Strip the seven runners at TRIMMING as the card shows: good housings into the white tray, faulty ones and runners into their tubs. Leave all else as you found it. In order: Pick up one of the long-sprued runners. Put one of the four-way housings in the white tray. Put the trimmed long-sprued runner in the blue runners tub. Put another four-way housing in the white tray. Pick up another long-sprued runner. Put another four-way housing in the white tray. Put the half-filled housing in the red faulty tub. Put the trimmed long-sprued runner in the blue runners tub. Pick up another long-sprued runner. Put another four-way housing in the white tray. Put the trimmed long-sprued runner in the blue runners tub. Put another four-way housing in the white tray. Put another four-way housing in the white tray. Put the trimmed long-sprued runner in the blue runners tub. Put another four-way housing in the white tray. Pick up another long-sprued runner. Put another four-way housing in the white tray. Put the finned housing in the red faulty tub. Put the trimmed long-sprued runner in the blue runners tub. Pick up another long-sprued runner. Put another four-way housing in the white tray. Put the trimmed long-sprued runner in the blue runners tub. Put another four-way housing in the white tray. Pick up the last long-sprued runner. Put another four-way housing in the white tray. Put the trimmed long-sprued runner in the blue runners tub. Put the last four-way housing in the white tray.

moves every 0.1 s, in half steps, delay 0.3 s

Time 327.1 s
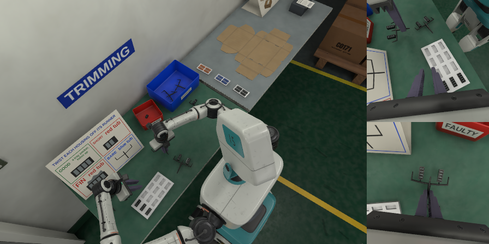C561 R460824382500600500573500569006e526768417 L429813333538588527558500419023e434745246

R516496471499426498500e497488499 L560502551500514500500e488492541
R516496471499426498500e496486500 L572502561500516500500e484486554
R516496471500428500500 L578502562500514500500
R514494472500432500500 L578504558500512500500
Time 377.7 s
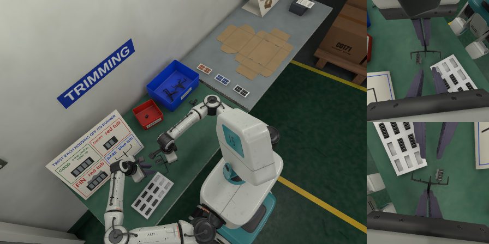C561 R468822368499600501456499590006e524760418 L444816356540589523552499414027e430740268

hold
L503502501
L500500500500500500500
L500500500
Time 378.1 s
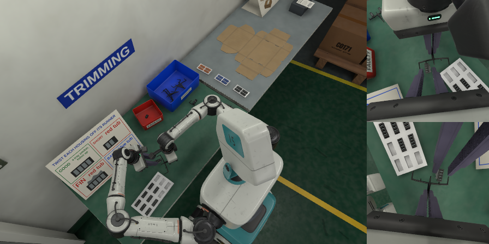C561 R468821368499600500456499590006e524760418 L449815365543588520542500409027e430741279

hold
L503508501
L508520502503498496500e499504503
L509526504503498494500e498512501
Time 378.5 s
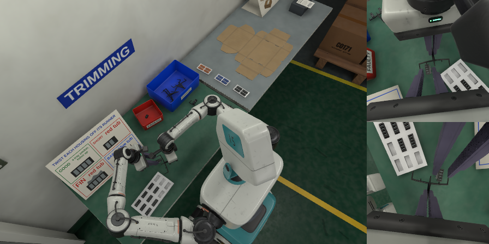C561 R468822368499600500456499590006e524760418 L449815366543588520542500409027e430741279

L509524504504498495500
L506516503
L503506501
hold
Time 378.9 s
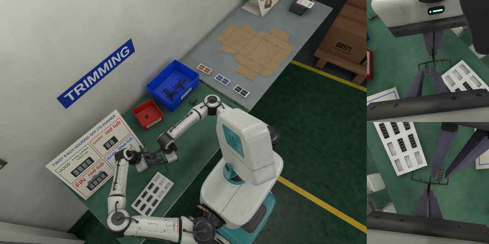C561 R468821368499600500456499590006e524760418 L450819366545587522543500410027e429742279

hold
L500500500499500498473
hold
L500500500500500500500
hold
